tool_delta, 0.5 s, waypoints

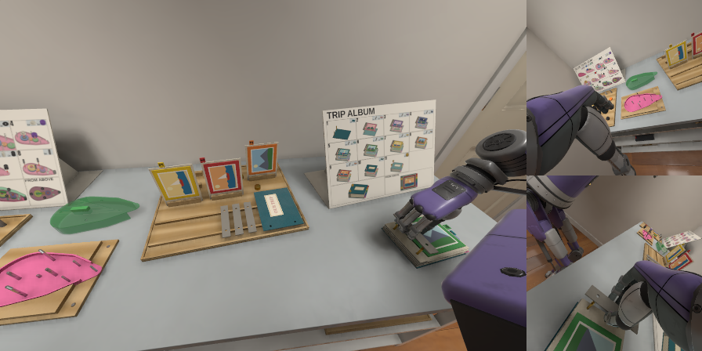R 365 377 256, -3 100 -1, -97 -3 -25, 18, tips 15 30 125, 21 64 125, 4 63 125, -13 61 122. L -423 89 -107, 0 100 0, 49 0 -87, 96, tips 15 12 123, 21 -106 124, 4 -106 125, -13 -107 122. Base. Head -29 39. Camera 451, 0 63 78, 100 0 0

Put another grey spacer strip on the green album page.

R499498510502500492485t500507498i500496499m500499500r500499500 B500500500
